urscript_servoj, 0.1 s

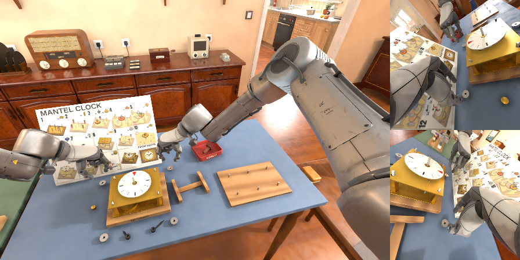R joints 97 40 -134 86 30 14 69, 693 -80 70, 1 3 -100, 39 92 3, 19, tips 14 26 134, 17 75 135, 7 47 80, -11 43 71. L joints 100 46 -146 88 46 23 50, 695 190 71, 2 -3 -100, -39 92 -3, 23, tips 14 -23 134, 16 -77 135, 7 -47 80, -11 -44 71. Torso joints 727. Base. Camera 142 -25 638, 76 -23 -61, -28 -96 0
servoj([1.6862, 0.7043, -2.3412, 1.5081, 0.5269, 0.2405, 1.2056]) # right
rq_move(208) # right
set_thumb([0.014, 0.026, 0.134]) # right
set_index([0.017, 0.075, 0.135]) # right
set_middle([0.007, 0.047, 0.080]) # right
set_ring([-0.011, 0.043, 0.071]) # right
servoj([1.7434, 0.8059, -2.5454, 1.5407, 0.8032, 0.4062, 0.8720]) # left
rq_move(199) # left
set_thumb([0.014, -0.023, 0.134]) # left
set_index([0.016, -0.077, 0.135]) # left
set_middle([0.007, -0.047, 0.080]) # left
set_ring([-0.011, -0.044, 0.071]) # left
set_torso([0.727])
set_base([0.000, 0.000, 0.0000])

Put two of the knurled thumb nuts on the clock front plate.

servoj([1.6344, 0.6859, -2.3275, 1.4524, 0.5100, 0.2820, 1.1555]) # right
rq_move(200) # right
set_thumb([0.014, 0.025, 0.134]) # right
set_index([0.017, 0.076, 0.135]) # right
set_middle([0.007, 0.048, 0.080]) # right
set_ring([-0.011, 0.043, 0.072]) # right
servoj([1.6720, 0.7951, -2.5100, 1.4666, 0.7059, 0.4518, 0.9029]) # left
rq_move(231) # left
set_thumb([0.014, -0.024, 0.134]) # left
set_index([0.016, -0.076, 0.135]) # left
set_middle([0.006, -0.047, 0.080]) # left
set_ring([-0.011, -0.043, 0.071]) # left
